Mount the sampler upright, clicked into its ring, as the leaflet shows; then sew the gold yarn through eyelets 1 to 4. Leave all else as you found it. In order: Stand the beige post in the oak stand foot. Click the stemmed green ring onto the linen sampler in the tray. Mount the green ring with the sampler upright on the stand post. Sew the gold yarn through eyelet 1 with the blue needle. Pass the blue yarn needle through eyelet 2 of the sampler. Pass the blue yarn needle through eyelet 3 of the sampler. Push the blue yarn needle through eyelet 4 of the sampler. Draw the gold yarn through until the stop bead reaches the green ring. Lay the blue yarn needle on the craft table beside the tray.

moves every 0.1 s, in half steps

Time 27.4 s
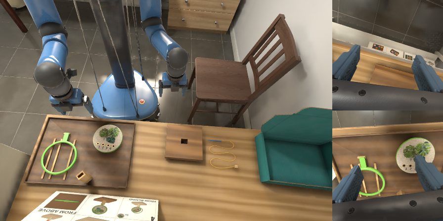C562 R422672338500600500600500508094e395637409 L518681368500600500600500507094e493645440

hold
B502501501
B506502502
B512504503
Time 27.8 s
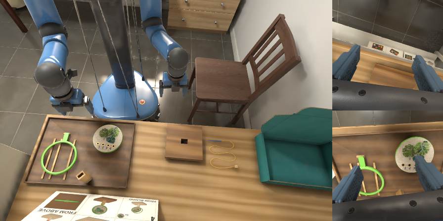C562 R422671337500600500600500508094e395637408 L518680367500600500600500508094e493645439

B517506505
B522507507
B527509509
B530510510
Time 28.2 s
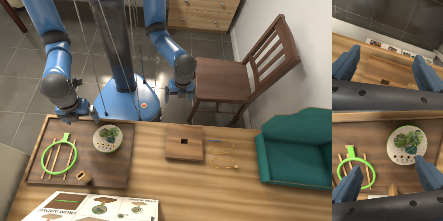C562 R430672326500600500599500510094e400637398 L526681358500600500599500510094e498645431

B532511510
B533511511
B533511511
B532511511
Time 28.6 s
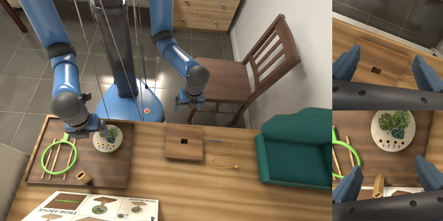C562 R442672311500600500599500514094e409637383 L536681347500600500599500514094e505645419

B531511510
B529510509
B525508508
B521506507
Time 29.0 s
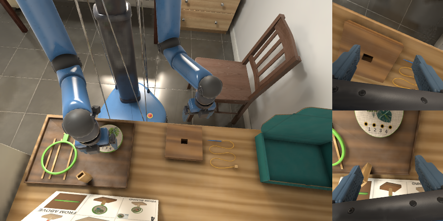C562 R450672301500600500599500516094e417637369 L543681339500600500599500516094e512645409

B516505505
B510504503
hold
hold
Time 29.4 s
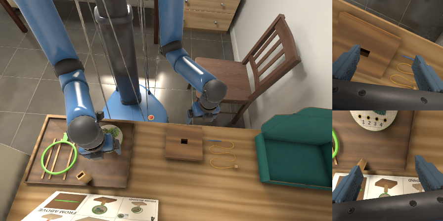C562 R454672296500600500598500517094e420637364 L547681335500600500599500517094e515645405

hold
hold
hold
hold
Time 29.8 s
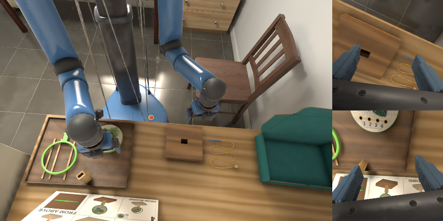C562 R454671297500600500599500517094e420637365 L546681336500600500599500517094e514645405

hold
hold
hold
L499498502
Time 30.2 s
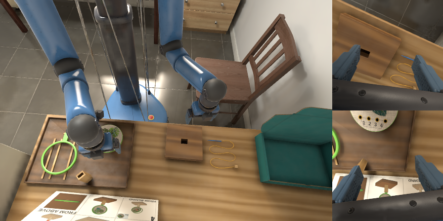C562 R454672297500600500599500517094e420637365 L547681336500600500599500517094e515645405

R498500499500502500468 L497500503500500500460
R482512486494530504500 L478508524493490497460
R458528469486566509500 L453518550483476493460
R446536462479582509500 L439524569479470494500
